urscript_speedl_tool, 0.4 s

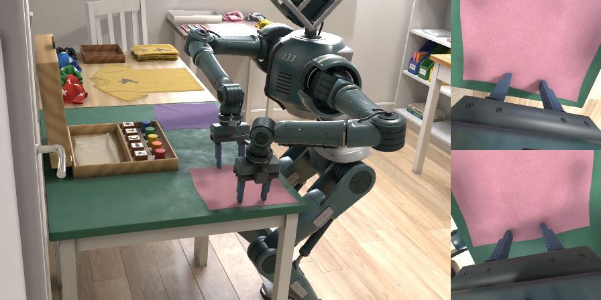R 59 748 1575, 5 98 -17, -96 0 -29, 58. L 117 747 1373, -5 98 17, 96 0 29, 57. Base. Camera 1525, 2 41 91, 100 -6 0

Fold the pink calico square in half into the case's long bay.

speedl(in_tool([-0.003, 0.000, 0.013, 0.00, 0.00, 0.00]), a=5) # right
rq_move(122) # right
speedl(in_tool([-0.002, 0.000, 0.013, 0.00, 0.00, 0.00]), a=5) # left
rq_move(122) # left
set_base([0.000, 0.000, 0.000])
